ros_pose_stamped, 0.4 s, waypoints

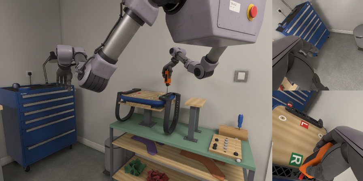R 642 -356 1168, 1 -2 -100, 98 21 0, 35, tips 20 22 124, 23 72 125, 5 71 125, -13 69 121, -32 66 109. L 593 424 1121, 0 0 -100, -100 0 0, 96, tips 15 12 123, 26 -105 124, 5 -106 125, -16 -106 122, -40 -102 103. Base. Camera -350 486 1263, 86 -47 -17, -48 -88 2
right_pose: {position: {x: 0.6423, y: -0.3561, z: 1.1680}, orientation: {x: 0.627, y: 0.779, z: -0.005, w: 0.008}}
right_gripper: {position: 0.0348}
right_thumb: {thumb_x: 0.0202, thumb_y: 0.0216, thumb_z: 0.1240}
right_index: {index_x: 0.0227, index_y: 0.0722, index_z: 0.1255}
right_middle: {middle_x: 0.0050, middle_y: 0.0707, middle_z: 0.1251}
right_ring: {ring_x: -0.0127, ring_y: 0.0685, ring_z: 0.1214}
right_little: {little_x: -0.0321, little_y: 0.0662, little_z: 0.1093}
left_pose: {position: {x: 0.5927, y: 0.4242, z: 1.1210}, orientation: {x: -0.707, y: 0.707, z: -0.001, w: 0.000}}
left_gripper: {position: 0.0960}
left_thumb: {thumb_x: 0.0150, thumb_y: 0.0120, thumb_z: 0.1231}
left_index: {index_x: 0.0259, index_y: -0.1054, index_z: 0.1244}
left_middle: {middle_x: 0.0050, middle_y: -0.1062, middle_z: 0.1253}
left_ring: {ring_x: -0.0161, ring_y: -0.1064, ring_z: 0.1217}
left_little: {little_x: -0.0397, little_y: -0.1020, little_z: 0.1032}
base: {forward: 0.0000, left: 0.0000, turn_left: 0.000}

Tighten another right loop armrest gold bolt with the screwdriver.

right_pose: {position: {x: 0.6416, y: -0.3555, z: 1.1689}, orientation: {x: 0.626, y: 0.780, z: -0.005, w: 0.008}}
right_gripper: {position: 0.0198}
right_thumb: {thumb_x: 0.0221, thumb_y: 0.0675, thumb_z: 0.1030}
right_index: {index_x: 0.0207, index_y: 0.0443, index_z: 0.1162}
right_middle: {middle_x: 0.0050, middle_y: 0.0574, middle_z: 0.1200}
right_ring: {ring_x: -0.0125, ring_y: 0.0614, ring_z: 0.1201}
right_little: {little_x: -0.0325, little_y: 0.0660, little_z: 0.1093}
left_pose: {position: {x: 0.5922, y: 0.4245, z: 1.1208}, orientation: {x: -0.707, y: 0.707, z: 0.000, w: 0.000}}
base: {forward: 0.0002, left: 0.0000, turn_left: 0.000}
